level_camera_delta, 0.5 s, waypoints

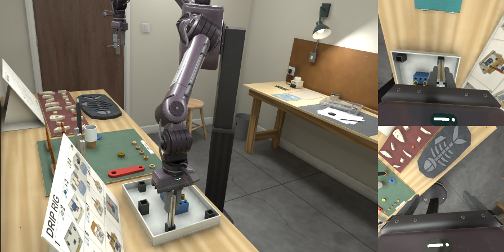R -363 262 1705, 0 100 0, 12 0 99, 110. L -7 548 702, 0 100 0, -87 0 -49, 16. Base. Camera 655, 3 39 92, 100 -8 0

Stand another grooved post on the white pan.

R500500500500500500500 L500500500500500500514 B500500500
